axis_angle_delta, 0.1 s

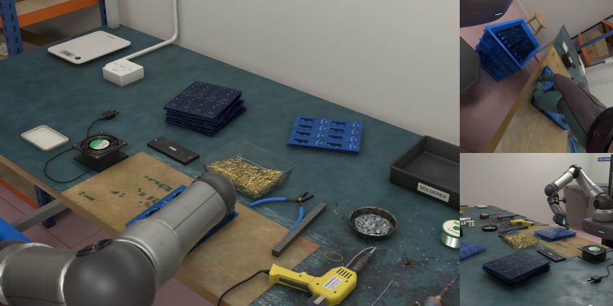R 370 -41 14, 26 2 -97, -7 100 1, 0, tips 33 78 94, 29 110 122, 5 40 64, -10 37 59, -22 38 54. Base. Camera -263 -746 821, 63 57 -53, 67 -74 -1

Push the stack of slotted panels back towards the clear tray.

position: 0.2 0.0 0.0; rotation: -0.35 0.01 -0.94 0.2; thumb: 0.0 0.0 0.0; index: -0.1 -0.1 0.1; middle: 0.0 0.0 0.0; ring: 0.0 0.0 0.0; little: 0.0 0.0 0.0
base: 0.0 0.0 0.0
